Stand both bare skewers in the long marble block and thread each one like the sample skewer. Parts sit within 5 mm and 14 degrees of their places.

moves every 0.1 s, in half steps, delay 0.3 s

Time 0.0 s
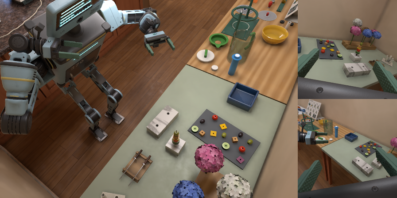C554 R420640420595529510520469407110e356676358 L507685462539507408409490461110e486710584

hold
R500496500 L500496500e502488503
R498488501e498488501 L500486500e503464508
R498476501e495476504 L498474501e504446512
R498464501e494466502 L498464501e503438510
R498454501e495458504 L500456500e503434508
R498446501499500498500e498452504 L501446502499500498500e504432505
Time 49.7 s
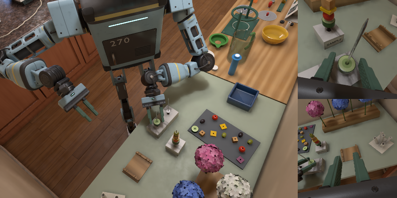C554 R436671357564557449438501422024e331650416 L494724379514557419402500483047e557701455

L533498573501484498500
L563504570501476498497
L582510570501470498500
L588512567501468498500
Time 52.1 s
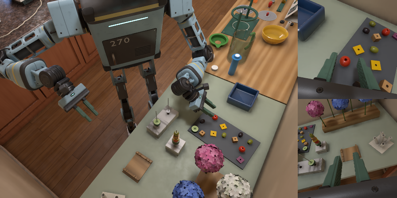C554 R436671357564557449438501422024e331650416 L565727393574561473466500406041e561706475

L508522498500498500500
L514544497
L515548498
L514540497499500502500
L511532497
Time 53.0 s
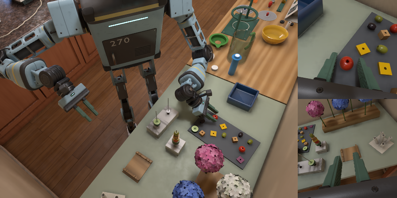C554 R436671357564557449438501422024e331650416 L570737392574562474467500406041e561707476

L500498500500500500497
hold
L500500500500500500497
hold
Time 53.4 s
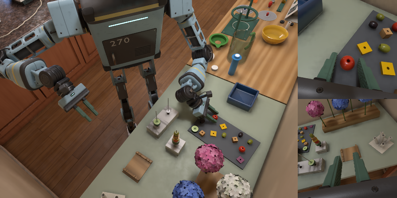C554 R436671357564557449438501422024e331650416 L570739392574562474467500406041e561707477

L500500500500500500497
hold
L500500500500500500497
hold
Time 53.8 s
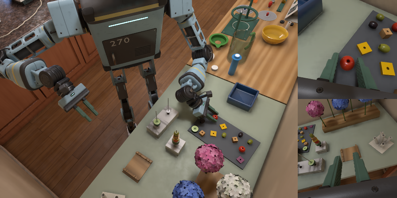C554 R436671357564557449438501422024e331650416 L570739392574562474467500406035e561707477

L500500500500500500497
hold
L500500500500500500497
hold
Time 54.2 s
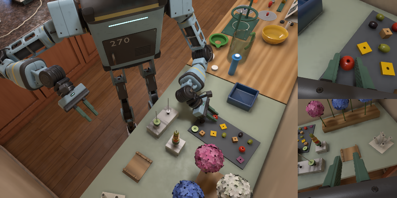C554 R436671357564557449438501422024e331650416 L570739392574562474467500406029e561707477

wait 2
L500476500
L497452501500502500500
L489438498501508498500
L479436499503516499500
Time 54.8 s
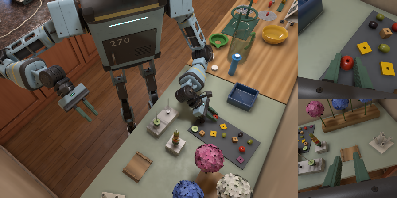C554 R436671357564557449438501422024e331650416 L570738392574562474467500406025e561707477

L466442498503526499500
L456450499504534498500
L448454497503536499500
L441456493500538500500
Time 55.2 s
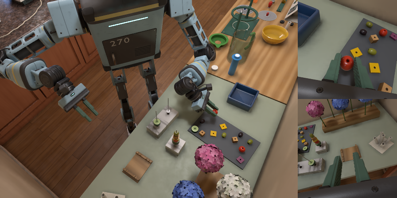C554 R436671357564557449438501422024e331650416 L567725392572562468459501409025e564705476

L436458490497538501500
L434456489496536502500
L430456488495536501500
L423458489495536501500
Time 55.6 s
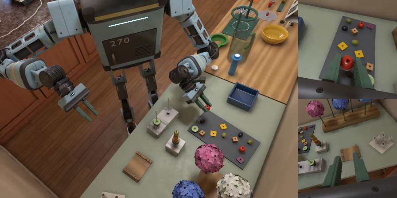C554 R436671357564557449438501422024e331650416 L555715391561562450435502424025e568703476

L413460490496536502500
L402464493496536502500
L394468497497534501500
L392474501500530500500
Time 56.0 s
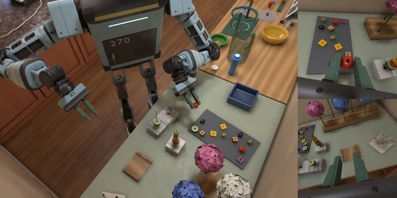C554 R436671357564557449438501422024e331650416 L538705388544560433417499445025e568702473

L393480504503526499500e444514457
L395486507504524498500e438514460
L404488508502522497500
L419490507501518498500
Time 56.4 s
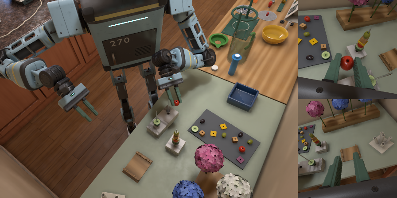C554 R436671357564557449438501422024e331650416 L515698388526560424406498466025e561703465

L442494503502512501500
L464496502502508501500
L483498501
hold
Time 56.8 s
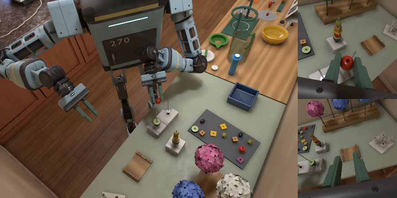C554 R436671357564557449438501422024e331650416 L496696389515560422402500481025e549705457

hold
hold
L505498480
L509494458
L509494454
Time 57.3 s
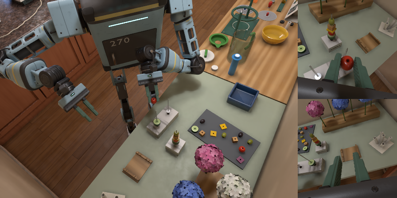C554 R436671357564557449438501422024e331650416 L492695390513561422401500483025e545705455

L509498461
L506504474
L504512486
L501518494
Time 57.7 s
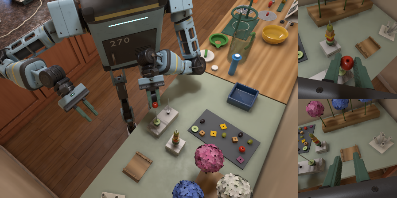C554 R436671357564557449438501422024e331650416 L494695382513561422401500483025e546703452

L501520498
L500522500
L499530502
L499548502
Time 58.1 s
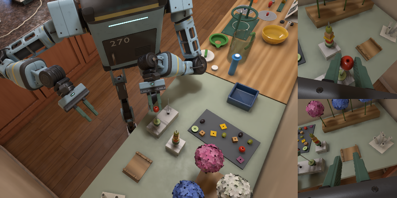C554 R436671357564557449438501422024e331650416 L495697379513561422401500483025e547703452

L500566500
L500572500
L499570502e503516534
L499554502
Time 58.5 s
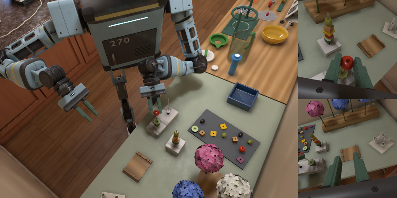C554 R436671357564557449438501422024e331650416 L495706379513561422401500483025e548704455

L499534502500500500513
L500516500
hold
hold
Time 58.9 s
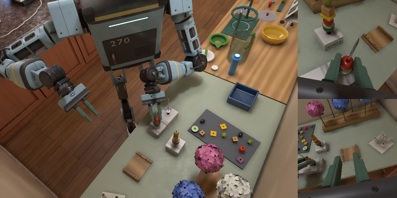C554 R436671357564557449438501422024e331650416 L494719379513561422401500483025e550707462

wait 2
L496492523
L493482547501502498500
L495466555505508496500
L502450548511514493503
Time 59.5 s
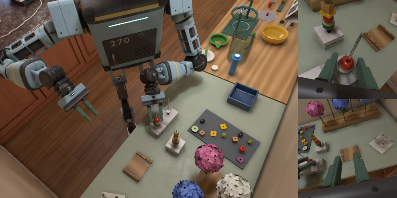C554 R436671357564557449438501422024e331650416 L494721379513561422401500483038e550708463

L509436528516520489500
L518430509520524486500
L537436492517528491500
L558450481514528499500
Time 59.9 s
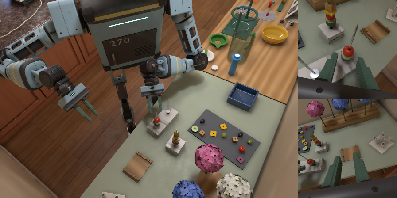C554 R436671357565557449438501422024e331650416 L494714390511564424401504489041e552708464

L577476469507522511500e581466528
L586500461500516519500e586472563
L589520460498510522500
L588528462497506521500
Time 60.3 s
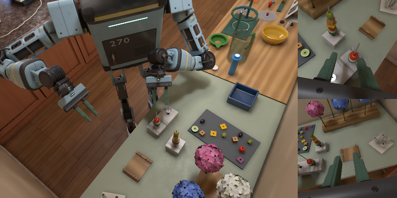C554 R436671357565557449438501422024e331650416 L502700389500572431401510510041e561700457

L589536465500506516500
L591542468504506509500
L591546473509504501500e534472525
L590552479512504496500e523476512
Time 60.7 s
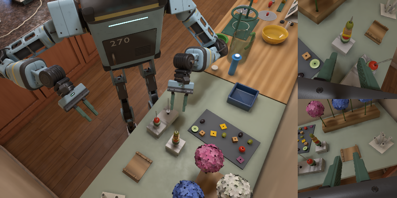C554 R436671357564557449438501422024e331650416 L521703380483571431402495518041e578693471

L592554483515504490500e521476501
L590556486518504485500e517476491
L582552488516504484500e519468484
L569542490514504488500e518468485
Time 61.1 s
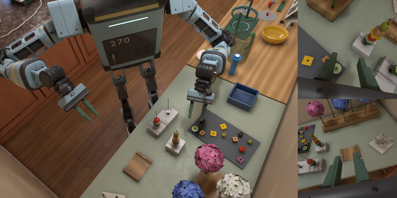C554 R436671357564557449438501422024e331650416 L541714374479574437403491522041e586687477

L551530493510502492500e513478487
L531520495506502494500e512480488
L514510499e509484493
hold
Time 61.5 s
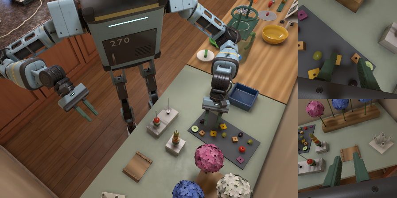C554 R436671357564557449438501422024e331650416 L559725372485583447403498524041e590680475

hold
R500502500
hold
L500500500
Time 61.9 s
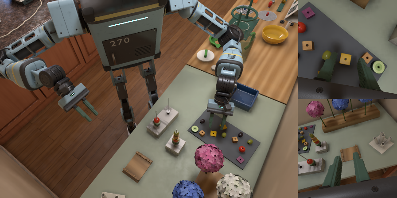C554 R436671357564557449438501422024e331650416 L563727371487585449403500525041e592677473

L499512497
L498534492e493504491
L497548489500498500500e494506487
L499544490e494506487
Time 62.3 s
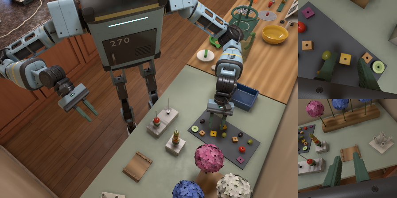C554 R436671357564557449438501422024e331650416 L563728371487585449403500525041e592677473

L497538493e493506491
L500524493e495502492
L499518497e496502495
Le499500497
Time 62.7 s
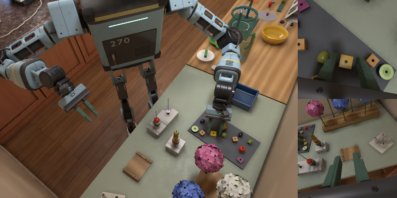C554 R436671357564557449438501422024e331650416 L562737369487585449403500524041e590679471

hold
L500500500
L500500500500500500497
L500500500500500500496
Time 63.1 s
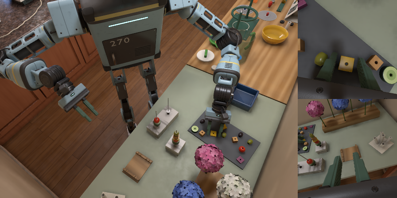C554 R436671357564557449438501422024e331650416 L562740368487585449403500524041e589679470

L500500500500500500497
hold
L500500500500500500497
hold
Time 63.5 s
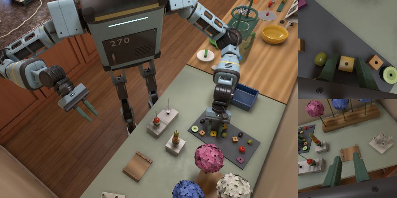C554 R436671357564557449438501422024e331650416 L562740368487585449403500524035e590679470

L500500500500500500497
hold
L500500500500500500497
hold
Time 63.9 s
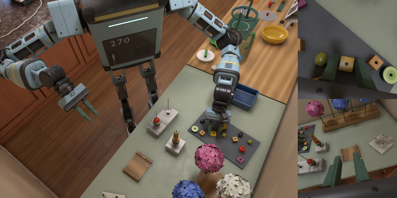C554 R436671357564557449438501422024e331650416 L562740368487585449403500524029e590679470

hold
L500500500500500500497
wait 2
L500476500
L497452501
L488440500500496500500
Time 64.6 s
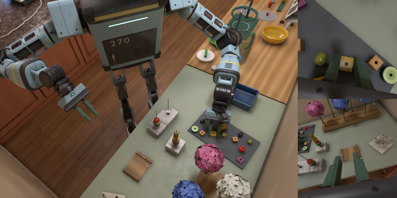C554 R436671357564557449438501422024e331650416 L562740368487585449403500524027e590679470

L473440502503490499500
L451440503504480498500
L430444507505470496500
L420446508507466497500
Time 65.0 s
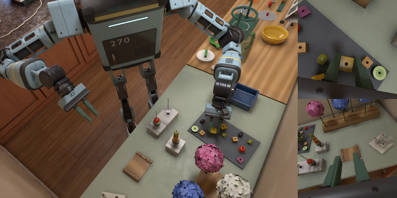C554 R436671357564557449438501422024e331650416 L560730368488585449402500522027e591676470

L418446509505466499500
L417444511503466499500
L417444513499464502500
L419444514495464504500
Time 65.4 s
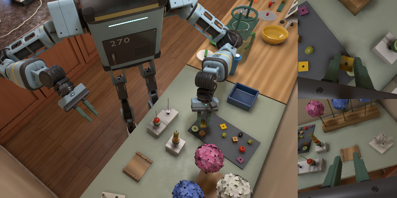C554 R436671357564557449438501422024e331650416 L545717370501587451400502500027e588677463

L420446517494464506500e435520440
L420448517492464505500e428518441
L421456518493466503500
L428468520495468501500e437490441
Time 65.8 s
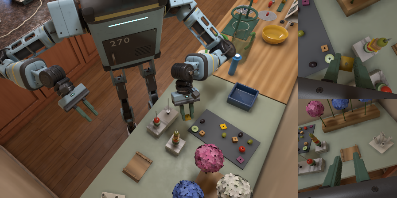C554 R436671357564557449438501422024e331650416 L527705373513586451404499474027e578681450

L433480518497470501500e468440429
L433488518500470500500e480392413
L430496523503466499500e462376412
L432504524505466499500e442394426
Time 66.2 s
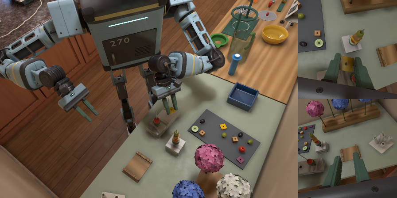C554 R436671357564557449438501422024e331650416 L510696377523584451413495451027e562682437

L440506522505470499500e432420446
L454508519505476499500e442452465
L469504512503484499500e458472480
L483504506503490499500e476486490
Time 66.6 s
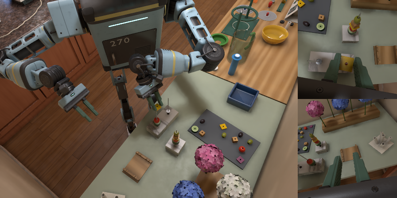C554 R436671357564557449438501422024e331650416 L495695382535584459427497431027e554659419

hold
L497500501
hold
hold
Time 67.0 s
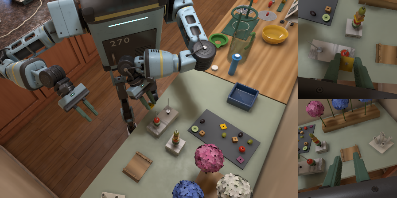C554 R436671357564557449438501422024e331650416 L489696384541584465436500424027e544651414

L516498489e518480501
L531496476501502503500e531462502
L532498475e528466503
L523504481e518478501
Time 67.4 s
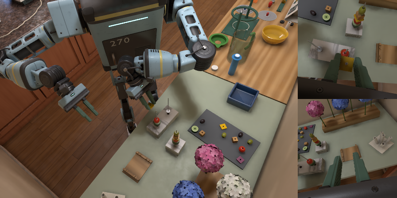C554 R436671357564557449438501422024e331650416 L489696384540585465435500424027e544651414

L512510488e509484501
L505516496e501490498
L500518500e497492498
L499522502e495494497
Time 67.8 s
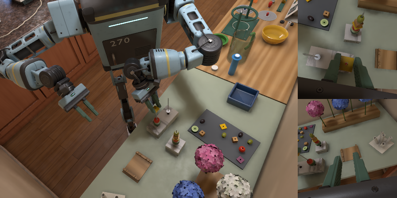C554 R436671357564557449438501422024e331650416 L496697379539585465435499424027e549645414

L500528500e494492499
L499542502e494506499
L499554502
L499562502
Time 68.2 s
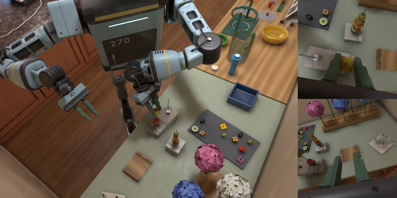C554 R436671357564557449438501422024e331650416 L496701379539585465435499424027e549642414

L500548500
L500532500500500500512
L500516500
hold
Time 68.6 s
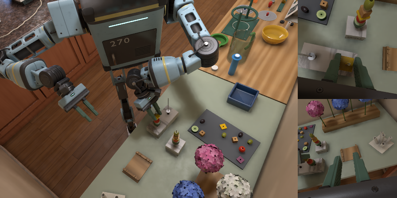C554 R436671357564557449438501422024e331650416 L495713379539585465435499424027e548647414

hold
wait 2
L484492516
L472486535498502499500
L487488553498508499500e497488498
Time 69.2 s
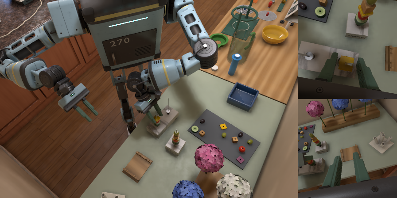C554 R436671357564557449438501422024e331650416 L496716379539585465435499424039e547649414

L517498566498512496497e518470501
L544506571498516496500e539472509
L563514570498520496500e556488519
L573516565495518497500e568496527
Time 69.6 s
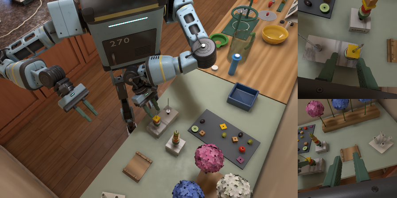C554 R436671357565557449438501422024e331650416 L493713388539584463432499427039e546648413

L578516553494516499500e573496534
L586518531490510501500e583492545
L592520506488502504500e588488555
L591520477490496505500e580484557
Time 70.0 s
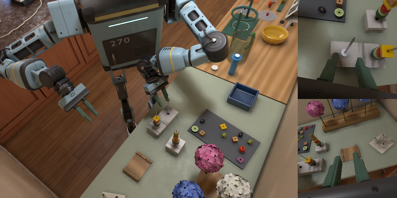C554 R436671357565557449438501422024e331650416 L507716402535582454422498437036e557644417

L584520453492494505500e565482551
L574518435496494500500
L562516423499494495500e524500522
L556514415502494489500e512510512
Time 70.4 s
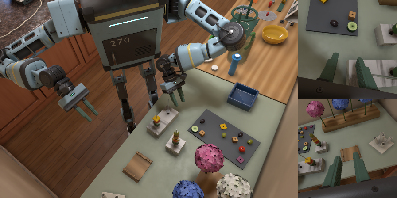C554 R436671357564557449438501422024e331650416 L526721401532579447422491439036e576642428

L552516417504494489500
L545512424503496490500
L535512437503498495500
L524508456502498497500
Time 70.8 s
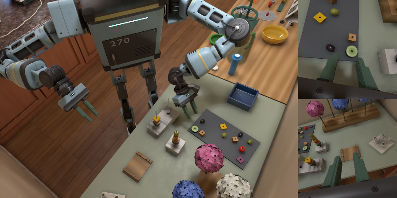C554 R436671357564557449438501422024e331650416 L540724384538577449424495435036e582641434

L516504473500498496500
L507502488
L502500497
hold
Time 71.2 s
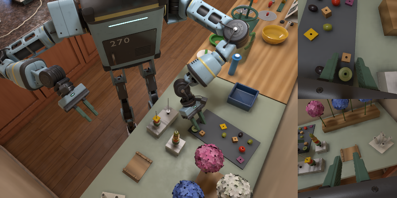C554 R436671357564557449438501422024e331650416 L547726372543576452425500433036e580641432

hold
L502522497500502500500
L507542492500506500500
L508548491500506500500
L508540491499504502500
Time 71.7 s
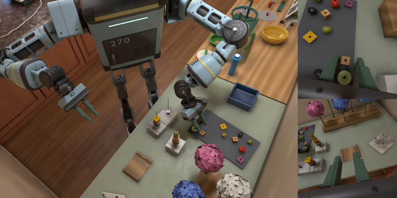C554 R436671357564557449438501422024e331650416 L548727371543576451425500433036e579642431

L506530494499504502500
L505522496
hold
hold
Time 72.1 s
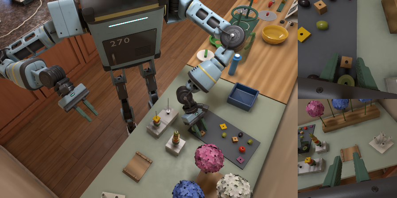C554 R436671357564557449438501422024e331650416 L550737369541576450423500436036e578647431

hold
L500500500500500500497
L500500500500500500496
hold
L500500500500500500497
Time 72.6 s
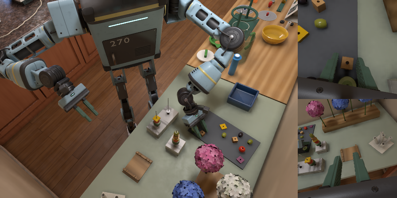C554 R436671357564557449438501422024e331650416 L550738369541576449422499437036e578649431

hold
L500500500500500500497
hold
L500500500500500500497
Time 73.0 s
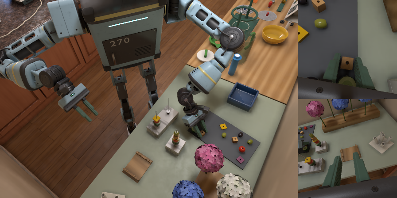C554 R436671357564557449438501422024e331650416 L550738369541576449422499437029e578649431

hold
L500500500500500500497
hold
hold
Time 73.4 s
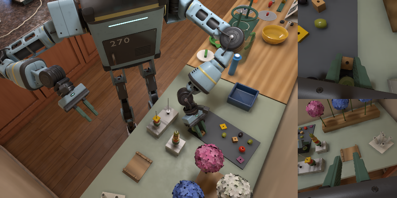C554 R436671357564557449438501422024e331650416 L550738369541576449422499437023e578649431

hold
hold
L500478500e502478497
L497452501e507464500
